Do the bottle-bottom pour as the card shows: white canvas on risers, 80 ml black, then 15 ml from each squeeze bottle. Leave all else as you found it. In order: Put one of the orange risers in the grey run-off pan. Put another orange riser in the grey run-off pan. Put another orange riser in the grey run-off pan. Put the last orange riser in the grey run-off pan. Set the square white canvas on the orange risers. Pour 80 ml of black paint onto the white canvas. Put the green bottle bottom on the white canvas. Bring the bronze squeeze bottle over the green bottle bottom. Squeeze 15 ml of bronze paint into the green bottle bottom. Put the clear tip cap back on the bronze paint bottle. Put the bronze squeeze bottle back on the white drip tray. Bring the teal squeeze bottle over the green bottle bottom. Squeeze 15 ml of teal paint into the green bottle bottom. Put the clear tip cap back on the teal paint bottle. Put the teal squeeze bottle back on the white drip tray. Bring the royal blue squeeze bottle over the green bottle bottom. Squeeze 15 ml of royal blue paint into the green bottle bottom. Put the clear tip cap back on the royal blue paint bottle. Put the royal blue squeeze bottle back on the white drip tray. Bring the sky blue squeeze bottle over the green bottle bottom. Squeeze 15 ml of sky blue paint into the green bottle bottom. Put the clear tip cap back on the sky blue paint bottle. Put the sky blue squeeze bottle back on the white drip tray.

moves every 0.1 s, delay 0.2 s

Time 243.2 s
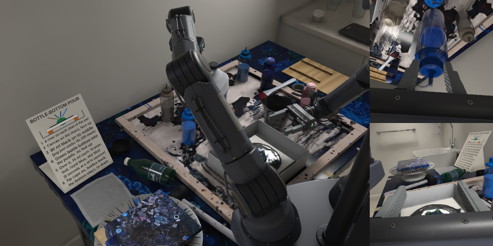C540 R583722508410500456456500590083e659654503 L501678547513591540404500529039e502628446

L492535503
L498537500
L501538499
R501499499 L501539498
L500538498
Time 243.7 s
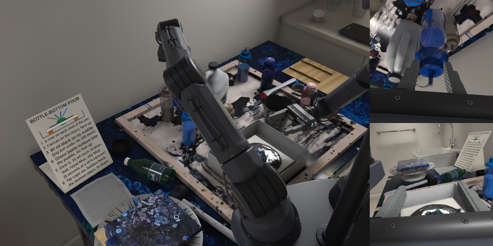C540 R583722508410500456456500590083e659654503 L493698552509591541402501520039e499634450

L500537499
L501537499
L501538498
L500534498
L500530498
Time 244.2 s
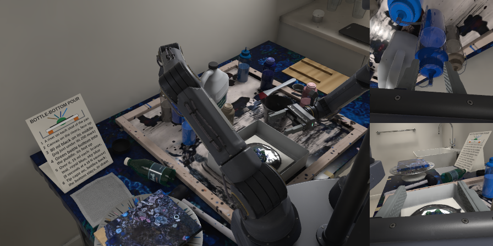C540 R584722508410500456456500590083e659654502 L493719552509591541402501521039e496641453

L501520499
L501512499
L501505499
hold
hold
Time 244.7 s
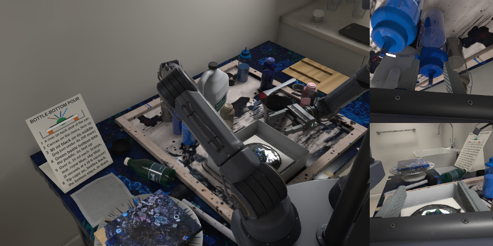C540 R584722508410500456456500590083e659654502 L493730552509591541402501520039e495645455

hold
L500501499500500500519
hold
hold
hold
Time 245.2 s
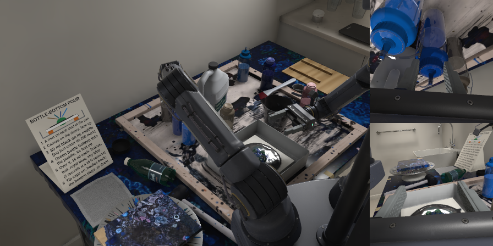C540 R584722508410500456456500590083e659654503 L493730552509591541402500520039e495645455

hold
hold
L501496499
L501482499e500495497
L500466499e501489493
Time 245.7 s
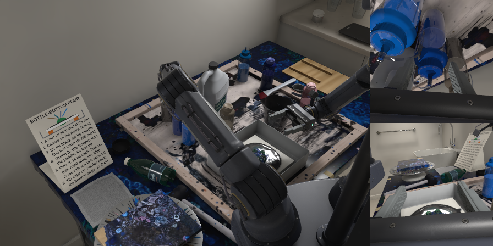C540 R584722508410500456456500590083e659654503 L493730552509591541402501520058e495645455

L499457499
L501461499
R500499499 L501475499
hold
L500499499
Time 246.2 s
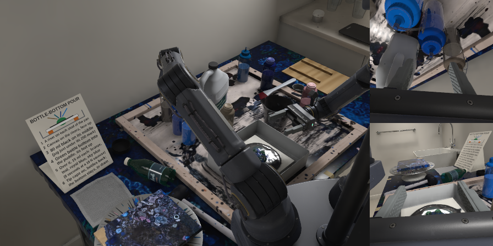C540 R584722508410500456456500590083e659654503 L493713551509591541402500521058e496639452

hold
R500499499501499500497 L501498498501499500506
R499494498506495499500 L504495492507496501500
R498490497512491498500 L507493484513494501510
R497487496515488498500 L508491479516493500500
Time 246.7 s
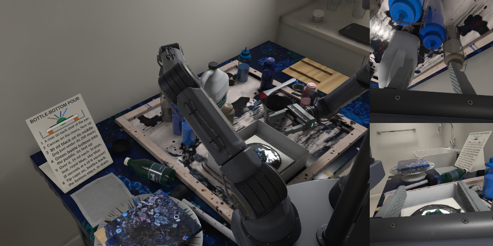C540 R583722508411501454454499589083e659653502 L494712551508590543402500519058e496636449

R497488496514488498494 L509493479516493500513
R497488497514488498500 L509498480515493500500
R497488498515488498500 L511502480516494500503
R497488498515488498500 L511508480516494499500
R498488498515488498494 L511514479516493499503
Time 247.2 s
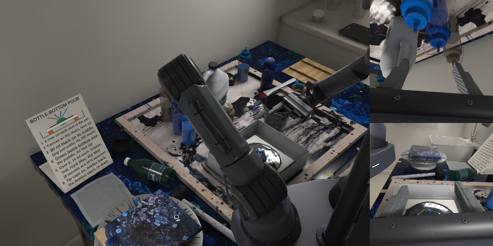C540 R582715507425521438434477572074e652643499 L499710540500572569400496504074e500621436

R498488498514488498500 L510520479516493500500
R498488498514488497500 L509526479516493500500
R497488498515488497500 L507533479516493500500
R497488498515488498494 L507537480516493501500
R498488500515488498500 L507539479516493501500
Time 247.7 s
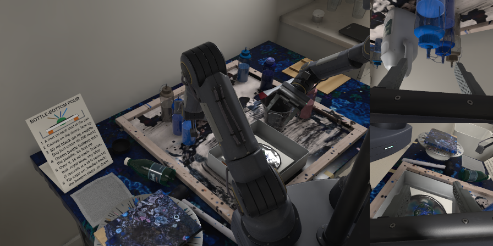C540 R580709506441542431419464547068e646634494 L504723529491549587400498490077e511622447

R498489500514488498497 L507536480515493501500
R498488499514488498500 L505521487510496500500
R498488499515488498500 L503506495
R498488499515488497500
R498488500515488497494
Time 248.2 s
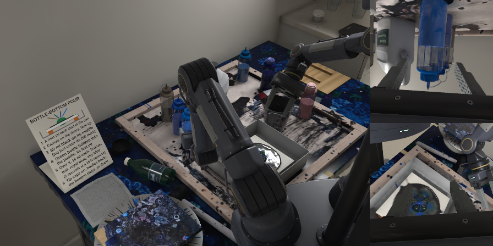C540 R579704506457561433411459520059e641626488 L506738521482531593402500481077e508642463

R498488501514488498500
R498487501514488498500
R497487501515488498500 L500499499
R497488501515488498494
R498487501514488498500
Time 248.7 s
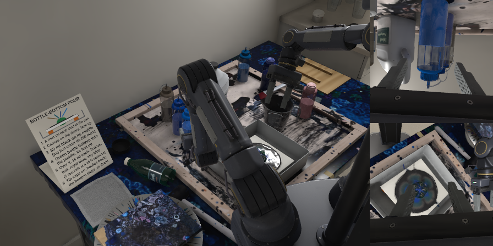C540 R577697507476581447408463485053e637619481 L506738521482531593402500481077e508642462

R498487502514489497500
R498487502515488497500
R497487502515488498494
R497487502514488498500
R498487502514488498500
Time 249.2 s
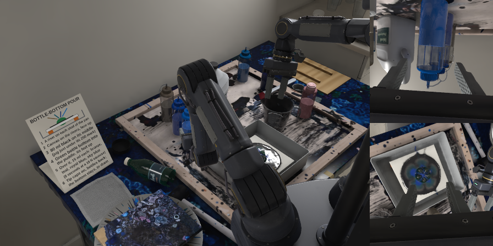C540 R576690509489593465413474458042e635613474 L506738521482531593402500481077e508642462

R497486502515488498500
R497486502515488498494
R497485503515488497500
R497487503514489498500
R498491501508493499500
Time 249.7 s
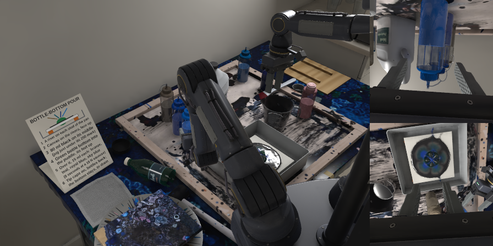C540 R574683511499600493426494433035e634609466 L506738521482531593402500481077e508642462

hold
hold
hold
hold
hold
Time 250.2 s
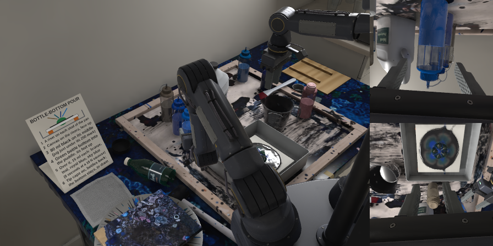C540 R573681511500600500430500428035e635608464 L506738521482531593402500481077e508642462

R502500499 L501499499
hold
L502499500
hold
hold
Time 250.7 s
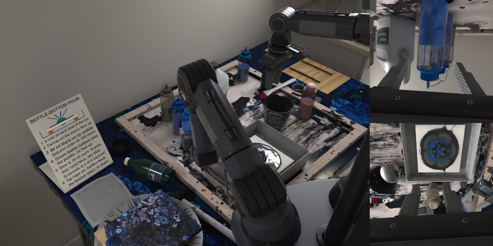C540 R573681511500600500430500428035e635608464 L506738521482531593402500481077e508642463

hold
L498508511
L495517523
L494519527500499500500
L495515525
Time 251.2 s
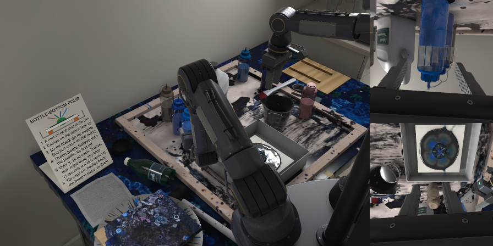C540 R573681511500600500430500428035e635608464 L506741526482531593402500481077e508645465

L496510522
L497507520
L497505518
L497505517
L498502510
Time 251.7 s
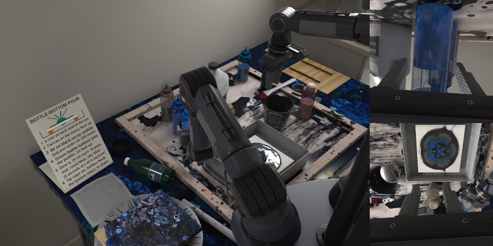C540 R573681511500600500430500428035e635607464 L503747539481531593402500480077e509652469

L500500502
L501499499
L501499499500500500494
hold
hold
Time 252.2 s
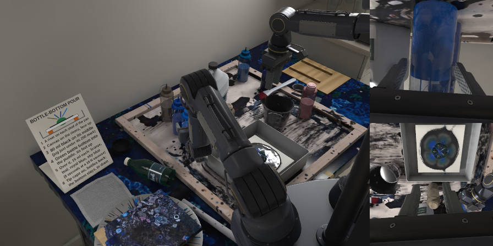C540 R573681511500600500430500428035e635607464 L502748541481531593402500480077e509654469

hold
L500499499500500500494
hold
L500499499500500500494
hold
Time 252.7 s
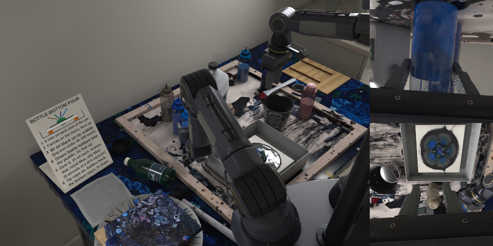C540 R573681511500600500430500428035e635608464 L502748541481531593402500480065e509654469

L501499499500500501494
hold
L501498499
L500492499
L500483499501500500494
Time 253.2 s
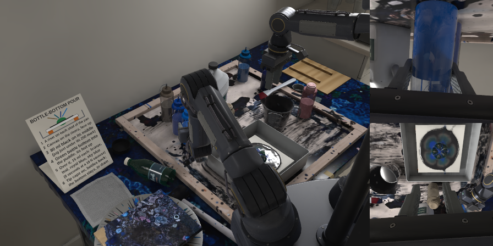C540 R573681511500600500430500428035e635608464 L502748541481531593402500480056e510653469

L501471500
L501464500
L501461500
L501464499
L501477499
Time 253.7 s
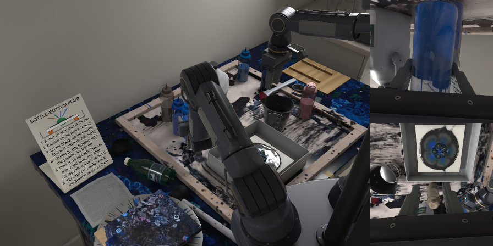C540 R573681511500600500430500428035e635607464 L502734541481531593402500480056e510641463

hold
hold
hold
L518496493500504500500
L536495488500507500500
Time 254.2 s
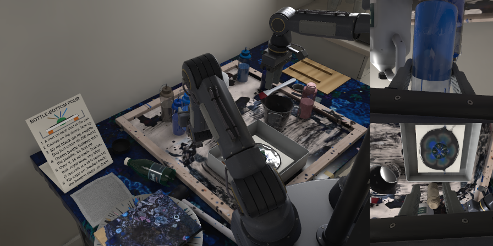C540 R573681511500600500430500428035e635608464 L502728541481531593402500480056e511636461

L544494485500509500500
L542494486500509500500
L542494486500509500500
L542495486500509500500
L543495485501509500500e515496503
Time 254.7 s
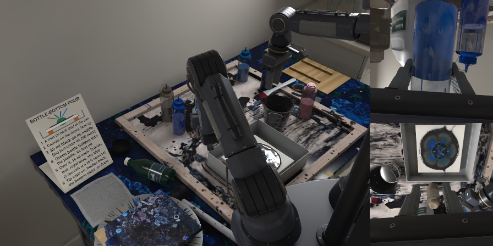C540 R573681511500600500430500428035e635608464 L521726535494531595400500494056e516632460

L543495485501509500500
L543495485500509500500
L543494485500508500500
L542494485500508500500
L542495485500509500500
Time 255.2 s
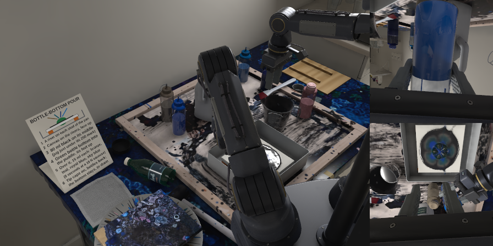C540 R573681511500600500430500428035e635608464 L544724527510531595401500510056e523630461

L542495485500509500500
R501501499 L542495485500509500500
R501509498 L543494485500509500500
R501516498 L538495486501508500500
R500513499 L524497490501505500500
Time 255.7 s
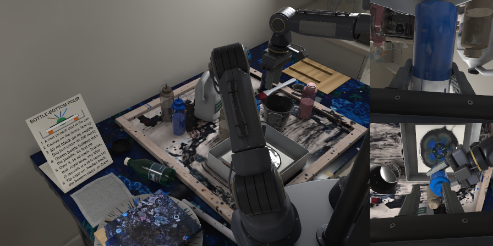C540 R573681511500600500430499428035e635608464 L567722520525531592404500526056e532628462

L508498496500502500500
hold
R500499498501500500500
hold
R500499499
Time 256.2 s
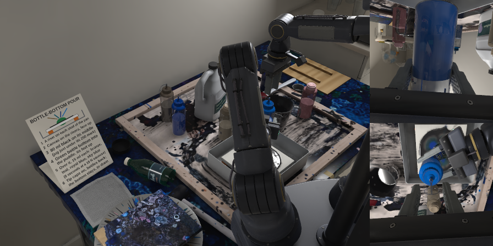C540 R573686511500600500430500428035e634608465 L575721517531531590405500532056e535628462

R500501500
R500511500
R499521501
R499522500
R500516499
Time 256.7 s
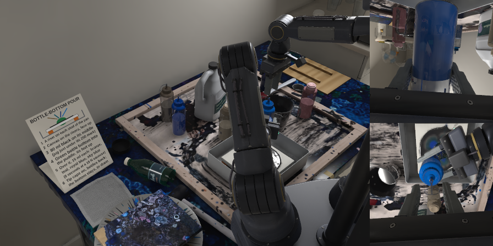C540 R573689511500600500430500428035e633609466 L575721517531531590405500532056e535628462

R501507499
R501502499
hold
R500499499500500500464
hold
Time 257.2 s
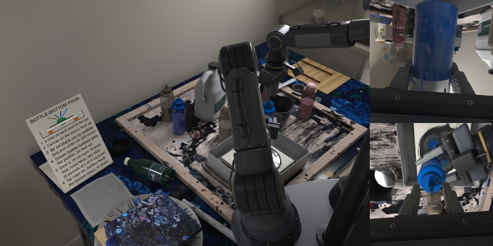C540 R573695512500600500430500428035e633610467 L575721517531531590405500532056e535628462

hold
hold
hold
hold
hold
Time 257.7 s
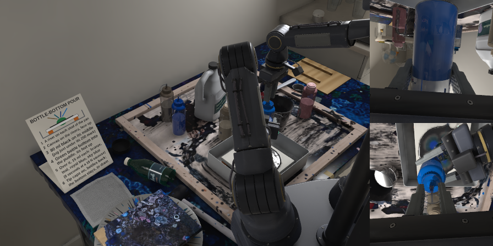C540 R573695512500600500430500428008e633610467 L575721517531531590405500532056e535628462

hold
hold
hold
hold
hold
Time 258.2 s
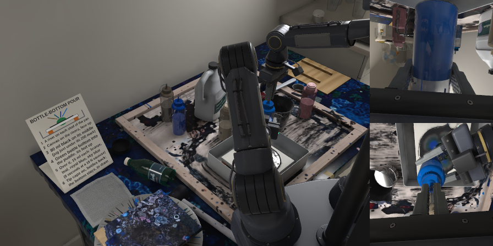C540 R573695512500600500430500428007e633610467 L575721517531531590405500532056e535628462

R500499499
hold
hold
R500497499
R500493499
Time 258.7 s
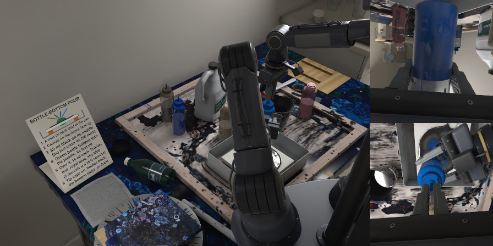C540 R573695512500600500430500428007e632610467 L575721517531531590405500532056e535628462

R500482499
R500470499
R500461498
R500455498
R500452499
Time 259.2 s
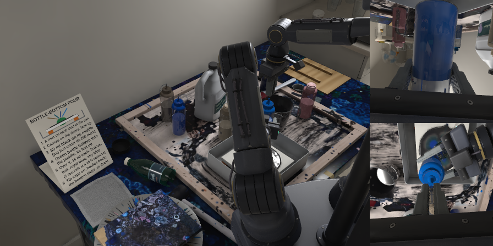C540 R573686512500600500430500428007e634608465 L575721517531531590405500532056e535628462

R501456499
R501472499
hold
R500500499
hold
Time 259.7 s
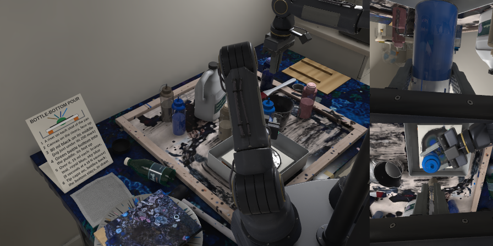C540 R573666512500600500430500428007e635607462 L575721517531531590405500532056e535628462

hold
hold
L501498500506500498508
L501496500511500496500
L500496500513500495500
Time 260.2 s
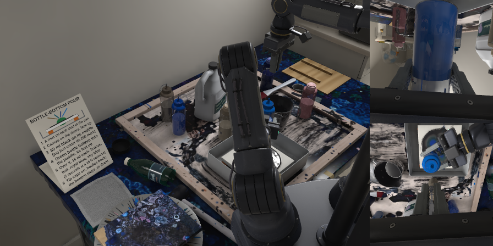C540 R573666512500600500430500428007e634607462 L575721517531528591405500532056e535629463

L500495500514500495500
L501495499514500496500
L500496498511500493508
L500497499501499477500
L500498499490499460500
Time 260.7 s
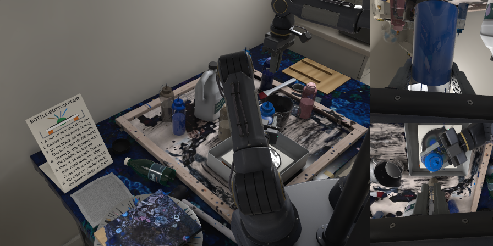C540 R573666512500600500430500428007e634607462 L575719517532503595405502532057e535643472

L500499499484500451500
L500499498484501451508e463516497
L500499499484501451500
L501499499483500451500
L500499499483500451500
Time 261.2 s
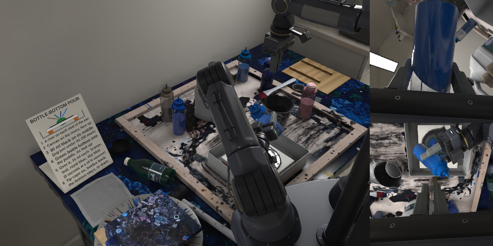C540 R573666512500600500430500428007e635607462 L575719517532500595442579520057e516653472

L500499498484500450500
L500499499484500451500
L501499499484500450500
L501499499484501451500
L500499499484501450500e474533484
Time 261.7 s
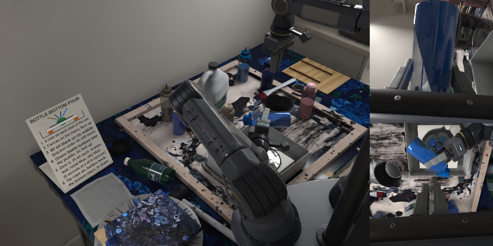C540 R573666512500600500430500428007e635607462 L575719517532500595529595490057e497669467

L500499499483500450500
L501499498483500450500
L501499498484500451500
L500499499485500454500
L500499499491500471500
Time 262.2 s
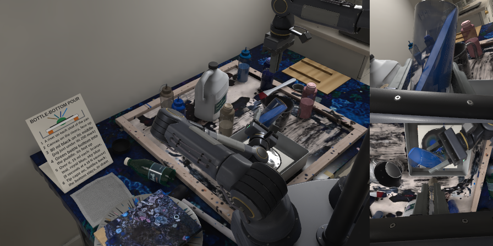C540 R573666512500600500430500428007e635607462 L575719517532500595588536470057e484690457

R501499499 L501499499497500490500
hold
hold
hold
hold
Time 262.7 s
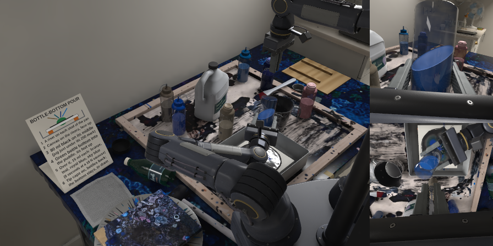C540 R573666512500600500430500428007e634607462 L575719517532500595595500468057e482697453

hold
hold
hold
hold
hold
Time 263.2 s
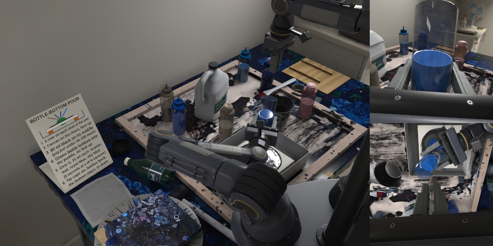C540 R573666512500600500430500428007e634607462 L575719517532500595595500468057e482697453

hold
hold
L500498499500500500505
hold
hold
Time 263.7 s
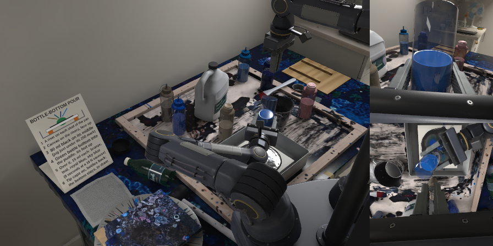C540 R573666512500600500430500428007e634607462 L575719517532500595595500468057e482697453

L501499499
hold
hold
hold
hold
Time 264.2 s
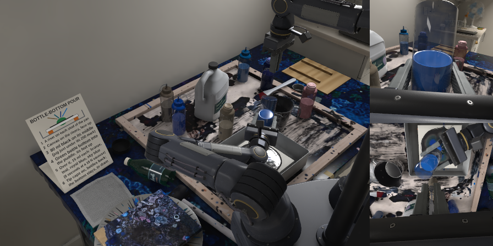C540 R573666512500600500430500428007e634607462 L575719517532500595595500468056e482697453

hold
hold
hold
hold
hold
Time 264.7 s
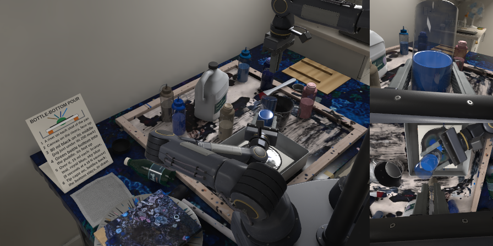C540 R573666512500600500430500428007e634607462 L575719517532500595595500468056e482697453

hold
hold
hold
hold
hold
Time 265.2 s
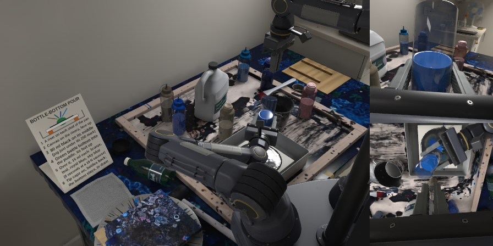C540 R573666512500600500430500428007e634607462 L575719517532500595595500468056e482697453

hold
hold
hold
hold
hold
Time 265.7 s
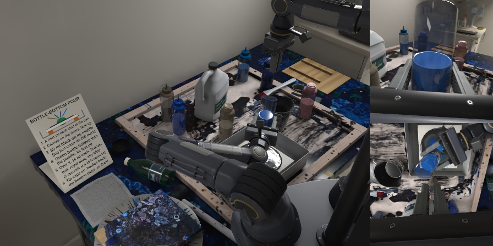C540 R573666512500600500430500428007e634607462 L575719517532500595595500468056e482697453

hold
hold
hold
hold
hold
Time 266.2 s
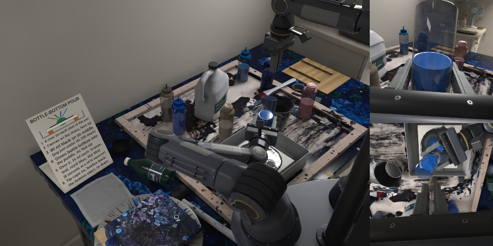C540 R573666512500600500430500428007e634607462 L575719517532500595595500468056e482697453

hold
hold
hold
hold
hold
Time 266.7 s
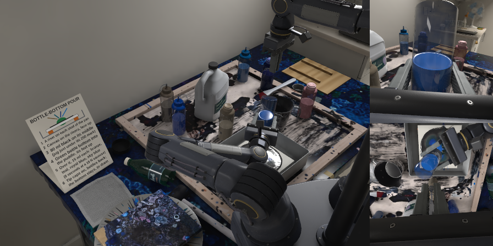C540 R573666512500600500430500428007e634607462 L575719517532500595595500468056e482697453

hold
hold
hold
L501499499500500500508
hold
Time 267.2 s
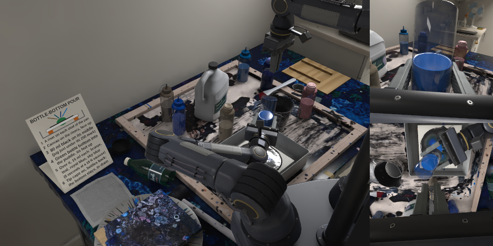C540 R573666512500600500430500428007e634607462 L575719517532500595595500468056e482697453

hold
L500499499502500503500
L500499499507500521500
L501499499513500539500
L501499500516500548508e519454524
